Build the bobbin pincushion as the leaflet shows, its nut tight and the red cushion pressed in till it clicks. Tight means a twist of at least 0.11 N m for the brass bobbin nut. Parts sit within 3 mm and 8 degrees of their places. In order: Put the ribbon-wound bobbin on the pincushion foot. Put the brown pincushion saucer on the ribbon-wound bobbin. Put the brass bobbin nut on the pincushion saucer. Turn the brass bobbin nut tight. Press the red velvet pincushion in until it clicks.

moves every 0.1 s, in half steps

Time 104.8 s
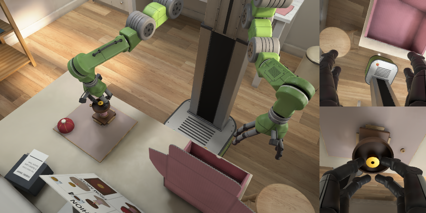C551 R433717438510598519410501543028t518478646i518522646m482511643r482489643e479650483 L583692365486599493406489531126t518574647i518426647m482426647r482574647e595651443

R487500506501388502500m500510503r500491503
R488498503501388502500m500507502r500493502
R488496499500390500500r500495501
R490500498500390500500i500501501m500503501r500497501
R490500494500388500500
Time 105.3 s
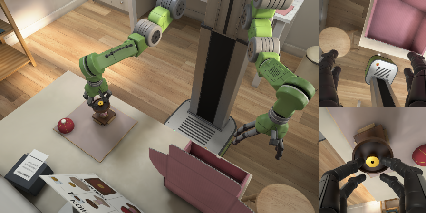C551 R429716438488598517418500443029t518478646i518523646m482522646r482478646e486662487 L583692365486599493406489531126t518574647i518426647m482426647r482574647e595651444

R492500493500388500500
R494500492500388500500t500499500
R498500490501388502500
R499498489501388502500
R502498490500388500500
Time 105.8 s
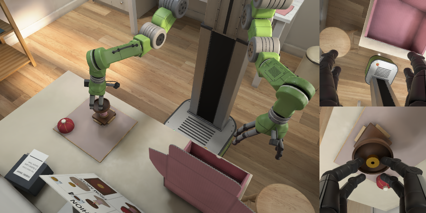C551 R428716434478598496519500402030t518477646i518523647m482523647r482477647e491670493 L583692365486599493406489531126t518574647i518426647m482426647r482574647e595651444

R504498489500388500500
R508500489500388500500
R509500491500388500500e488512508 Le499498498
R511500495500388500500e484506503
R512498497500388500500e480498500
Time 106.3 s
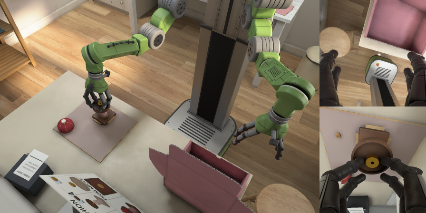C551 R430717431493598479595500468030t518477646i518523647m482523647r482477647e489673497 L583692365486599493406489531126t518574647i518426647m482426647r482574647e595650444

R513498500500388500500e478492495
R514498502500388500500e473490489
R513498505500388500500
R512498507500388500500
R511498508500392500500
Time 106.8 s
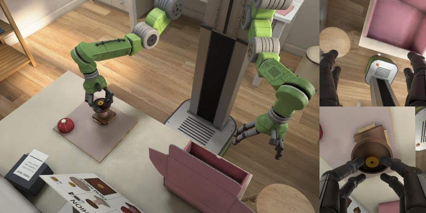C551 R434716432512598482581501558030t518477646i518523647m482523647r482477647e483670494 L583691365486599493406489531126t518574647i518426647m482426647r482574647e595651443

R509498509500412500500
R506498508500438500500
R503498505500466500500
hold
hold
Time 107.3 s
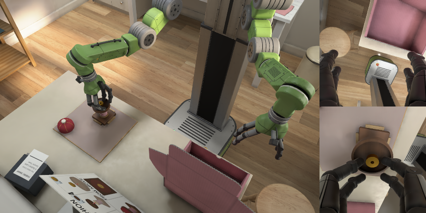C551 R435716433519598490543500590030t518477646i518523647m482523647r482477647e480667491 L583692365486599493406489531126t518574647i518426647m482426647r482574647e595651443

hold
R501498502500502500500t500505500i500494500m500494500r500506500
R501498502500504500500t500510500i500488500m500489500r500511500
R501500502500504500500t500506501i500495500m500495500r500505500
R501500502500504500500t500503499i500494498m500494498r500506498
R501500502500504500500t500508495i500486493m500489494r500511494
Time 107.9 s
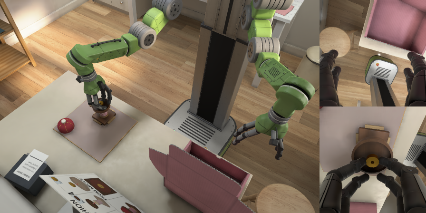C551 R435716433519598490545500589020t518482647i518518647m482515646r482485646e480667491 L583692365486599493406489531126t518574647i518426647m482426647r482574647e595651443

R501500502500504500500t500514493i500478490m500482491r500518491
R501498502500504500500i500480491m500486493r500514493
R500498500500508500500t500515494i500479491m500490496r500510496
R499498498500530500500
R496498497500556500500
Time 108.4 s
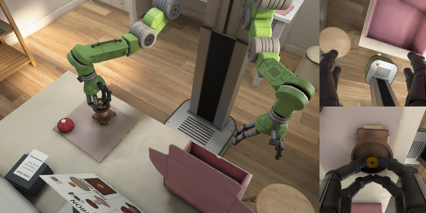C551 R435717432518598488556500583017t518483646i518516646m482506642r482494642e480668491 L583692365486599493406489531126t518574647i518426647m482426647r482574647e595651443

R494498496500584500500
R491498495500602500500
R489498496498608501500
R488498499498610501500
R487498502500610500500e523516507 Le499498498
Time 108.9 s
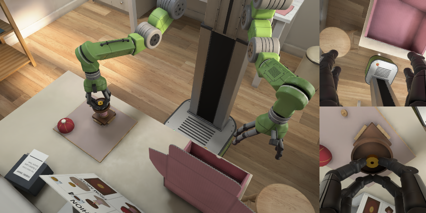C551 R432717431501598478600500506017t518483646i518516646m482506642r482494642e486671496 L583692365486599493406489531126t518574647i518426647m482426647r482574647e595651443

R489498505500610500500
R490500507500610500500
R491500509500612500500
R493498512500612500500
R495498513500610500500
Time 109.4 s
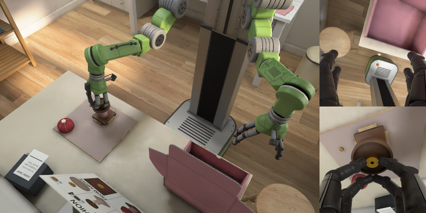C551 R428717433482598488555500417017t518483646i518516646m482506642r482494642e491672496 L583692365486599493406489531126t518574647i518426647m482426647r482574647e595651443

R498498514500610500500
R499498516500610500500
R502500514500610500500
R504498514500612500500e484474472
R509498514500612500500e479472470
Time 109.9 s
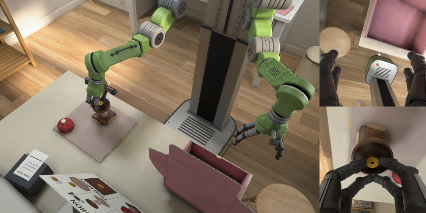C551 R428717437480598509457500410017t518483646i518516646m482506642r482494642e489666490 L583692365486599493406489531126t518574647i518426647m482426647r482574647e595651443

R510498511500610500500e477470471
R511498510500610500500
R512498507500612500500
R513498505500612500500
R515498504498610501500
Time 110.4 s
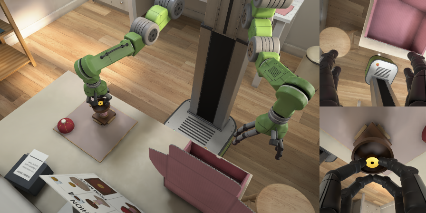C551 R431717439496597522402500482017t518483646i518516646m482506642r482494642e483656484 L583692365486599493406489531126t518574647i518426647m482426647r482574647e595650444

R513498500498610501500
R514498498500612500500
R513498494500612500500e481474502
R510498493500606500500 Le499508494
R506498495500586500500
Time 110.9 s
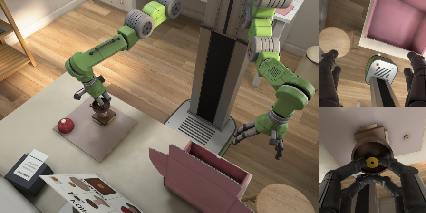C551 R435717437518598513442500581017t518483646i518516646m482506642r482494642e478648484 L582691365486599493406489531126t518574647i518426647m482426647r482574647e595651443

R505498496498564501500
R504498498498534501500
hold
R501498502500502500500
hold
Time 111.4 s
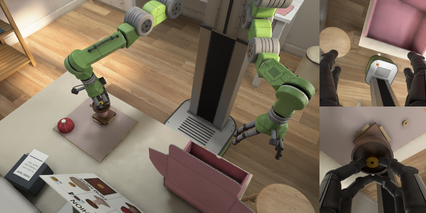C551 R436717436520598507469500595017t518483646i518516646m482506642r482494642e478647486 L583691365486599493406489531126t518574647i518426647m482426647r482574647e595651443

hold
R501498502500496500500t500511496i500484494m500493497r500507497
R501498502500494500500t500504499i500494498m500498499r500502499
R502498504500494500500t500499500i500501500m500501500r500499500
R502498504500490500500t500499500i500501500m500501500r500499500
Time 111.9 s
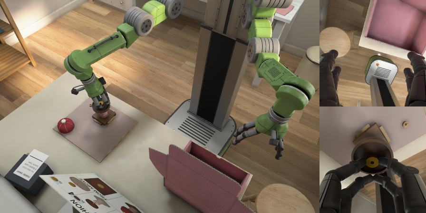C551 R435717436520598508466500594020t518482646i518518647m482507643r482493643e477647486 L583692365486599493406489531126t518574647i518426647m482426647r482574647e595651443

R500498504500468500500t500498500i500501500m500502500r500498500
R497498508498442501500t500498500i500502500m500502500r500498500
R496498511498414501500t500496500i500504500m500504500r500496500
R492498511500396500500t500497499i500503499m500503500r500497500e510526489 Le499498498
R489498510500388500500t500499500m500507502r500493502
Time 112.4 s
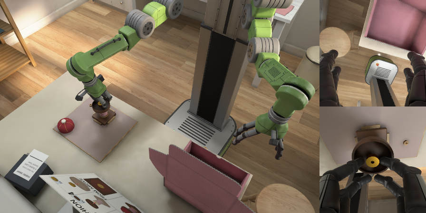C551 R434717438512598517417500556028t518477646i518522646m482511643r482490643e479650484 L583692365486599493406489531126t518574647i518426647m482426647r482574647e595651443

R490500507500384500500i500501500m500509502r500491502
R488498503501384502500m500509503r500491503
R487498502501384502500m500507502r500493502
R488500499500386500500
R489500496500386500500r500497501
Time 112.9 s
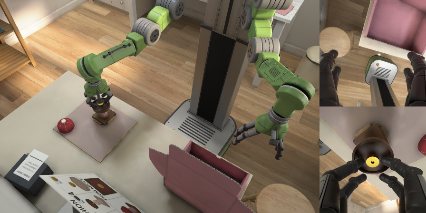C551 R430717438490598519411500454029t518477646i518523646m482521646r482479646e485660486 L583692365486599493406489531126t518574647i518426647m482426647r482574647e595651443

R490498494500384500500
R494498492500384500500
R495498489501384502500
R498500490501386502500e510534522 Le499498498
R501500488500386500500
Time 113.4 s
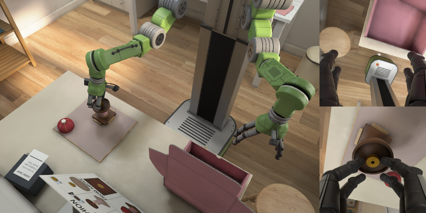C551 R428717435478598500500500400029t518477646i518523646m482522646r482477647e490670493 L583692365486599493406489531126t518574647i518426647m482426647r482574647e595651443

R504500489500384500500
R506500490500384500500
R509498491500388500500
R508498494500410500500
R507498497500434500500
